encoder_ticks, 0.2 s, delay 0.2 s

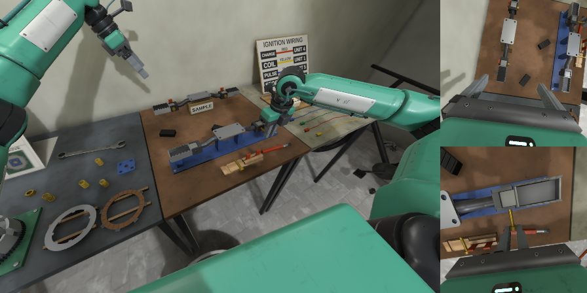R joints 99 72 -91 121 -87 91 -138, 484 -354 891, 8 1 -100, 14 -99 0, 14. L joints 102 11 -70 42 100 -96 -46, 772 56 1085, 6 -42 -90, -99 -14 0, 110. Torso joints 482. Head -19 46. Camera 129 -28 1274, 66 -22 -72, -32 -95 0
3179,2864,1009,3428,1063,3089,475,14,3206,2170,1253,2524,3190,951,1528,110,482,1833,2570

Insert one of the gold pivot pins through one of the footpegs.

3169,2819,1014,3367,1051,3077,460,0,3206,2168,1253,2520,3190,951,1526,110,481,1833,2570
